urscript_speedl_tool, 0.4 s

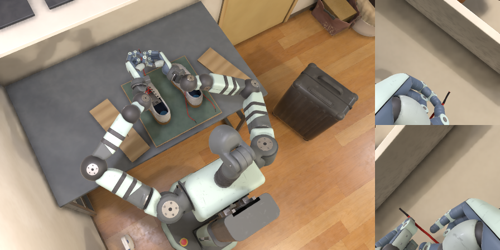R -105 1105 682, -99 -14 -8, -8 0 100, 9, tips 12 24 105, 13 54 106, 5 36 63, -8 34 56. L -108 1071 685, 44 1 90, 90 0 -44, 0, tips 15 -39 90, 15 -49 91, 6 -38 53, -8 -36 47. Base. Camera 2260, 6 94 35, 100 -6 0

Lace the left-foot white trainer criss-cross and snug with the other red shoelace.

speedl(in_tool([-0.001, -0.001, 0.021, 0.00, 0.00, 0.00]), a=5) # right
rq_move(227) # right
set_thumb([0.000, 0.000, 0.000]) # right
set_index([0.000, 0.000, 0.000]) # right
set_middle([0.000, 0.000, 0.000]) # right
set_ring([0.000, 0.000, 0.000]) # right
speedl(in_tool([0.000, 0.000, 0.000, 0.00, 0.00, 0.00]), a=5) # left
rq_move(255) # left
set_thumb([0.000, 0.000, 0.000]) # left
set_index([0.000, 0.000, 0.000]) # left
set_middle([0.000, 0.000, 0.000]) # left
set_ring([0.000, 0.000, 0.000]) # left
set_base([0.000, 0.000, 0.000])
